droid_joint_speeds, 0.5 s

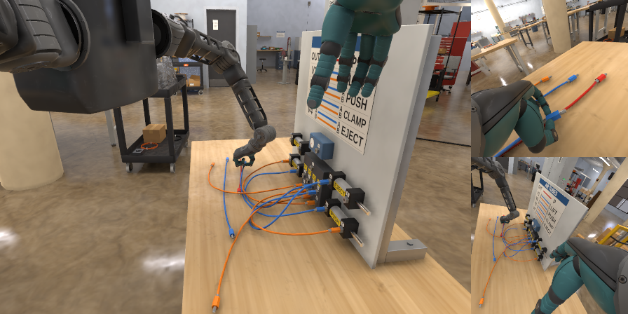R joints 107 62 -94 95 -53 75 148, 512 -243 513, -17 7 -98, 39 92 0, 96, tips 15 -12 123, 21 106 124, 4 106 125, -13 107 122. L joints 58 71 -114 88 -101 75 30, 232 553 27, 2 28 -96, 100 -2 1, 2, tips 18 -34 106, 20 -58 108, 7 -44 68, -10 -42 61. Torso joints 570. Base. Camera 478 -629 575, -22 90 -38, 97 24 0

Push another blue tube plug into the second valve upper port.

[0.00, 0.00, 0.00, 0.00, 0.00, 0.00, 0.00, 0.00, 0.000, 0.000, 0.000, 0.000, 0.000, 0.000, 0.000, 0.000, 0.000, 0.000, 0.000, 0.000, -0.09, 0.00, -0.10, 0.81, -0.73, 0.11, 0.57, 1.00, 0.000, -0.008, -0.004, 0.001, 0.007, -0.005, 0.000, -0.003, -0.007, 0.000, -0.002, -0.006, 0.000, 0.000, 0.000, 0.000]
